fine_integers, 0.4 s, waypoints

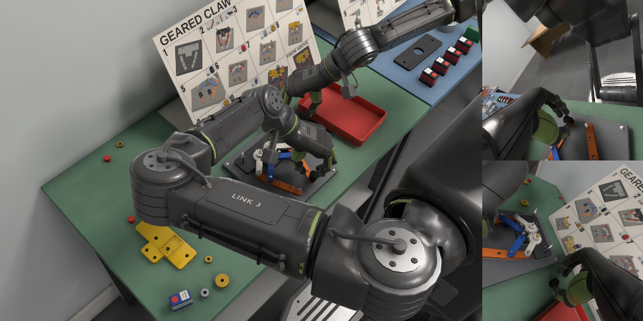R 447 -132 45, -1 0 -100, 77 64 -1, 26, tips 15 27 124, 23 67 125, 6 68 125, -10 40 66, -22 39 60. L 313 -13 63, -3 -4 -100, 75 66 -5, 18, tips 15 -31 124, 24 -62 125, 6 -66 125, -10 -43 56, -22 -42 51. Base. Camera 16 492 915, 40 -40 -82, -70 -71 0
44749,-13176,4454,-13278,-28351,27,2587,1519,2652,12448,2343,6719,12541,642,6758,12544,-994,4014,6640,-2152,3939,5971,31263,-1309,6324,-12789,-28553,784,1827,1513,-3051,12394,2364,-6193,12490,591,-6563,12522,-1003,-4346,5563,-2179,-4158,5061,0,0,0

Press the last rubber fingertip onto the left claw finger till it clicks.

44722,-13106,4484,-13309,-28344,24,2591,1511,2641,12449,2341,6724,12539,640,6774,12551,-1001,4001,6677,-2133,3949,5970,38234,10088,7894,-6197,-30746,490,2127,1515,-2828,12391,2365,-6487,12489,588,-6533,12507,-990,-4136,6402,-2143,-4001,5665,-12,-19,-1
